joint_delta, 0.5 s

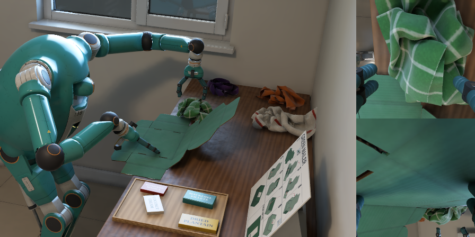R joints 51 57 -47 132 -138 50 117, 433 -38 839, 43 64 -63, -81 58 4, 126, tips 0 -75 146, 12 73 147, -12 74 147. L joints 81 73 -47 87 -93 99 32, 543 349 923, 0 -1 -100, 100 0 0, 95, tips 0 57 146, 12 -56 147, -12 -56 147. Torso joints 425. Base. Camera 914 -1797 1787, -18 89 -41, 97 23 7

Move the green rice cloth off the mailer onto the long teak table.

R500500493485525485491491t500508502i500499500m500500500 L448460474467453425482469t500488500i500521500m500521500 B500500500
